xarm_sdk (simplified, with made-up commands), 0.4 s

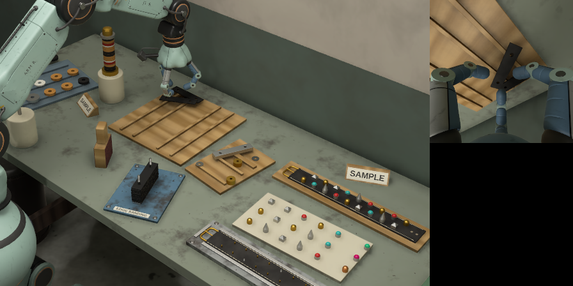R 573 -72 57, 0 -4 -100, 97 24 -1, 42, tips 0 -29 133, 25 14 132, -25 14 132. Base. Camera -756 -1235 1133, 65 49 -58, 62 -78 2
arm.set_servo_cartesian([572.6, -72.4, 56.7, -179.6, 2.1, 104.1])
arm.set_gripper_position(248)
arm.move_thumb(0.0, -28.9, 132.9)
arm.move_index(24.6, 14.0, 132.5)
arm.move_middle(-25.1, 14.5, 132.4)
base.move(0.0, 0.0, 0.0)

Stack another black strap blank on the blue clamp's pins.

arm.set_servo_cartesian([586.5, -63.5, 40.9, -179.6, 2.3, 111.0])
arm.set_gripper_position(247)
arm.move_thumb(0.0, -28.7, 132.3)
arm.move_index(24.8, 14.0, 132.1)
arm.move_middle(-24.8, 13.9, 132.2)
base.move(-0.1, 0.1, 0.0)
